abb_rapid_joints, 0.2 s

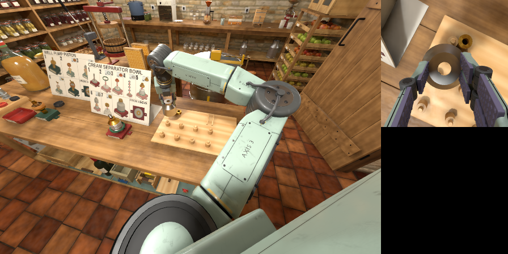R joints 68 107 -81 105 -87 81 50, 772 -127 160, 34 -7 -94, -19 -98 0, 42. Torso joints 589. Base. Head -22 48. Camera 229 -30 556, 62 -25 -74, -38 -93 0
MoveAbsJ [68.2,106.7,-81.3,104.6,-87.4,80.7,50.0], vmax, fine, tool0;
g_MoveTo 42.2;
Set_torso [588.5];
Set_base [0.0,0.0,0.0];
Set_head [-22.3,48.0];

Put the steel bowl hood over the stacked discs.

MoveAbsJ [63.0,108.5,-79.9,104.0,-85.4,81.8,50.4], vmax, fine, tool0;
g_MoveTo 33.3;
Set_base [0.0,0.1,0.0];
Set_head [-22.2,48.0];
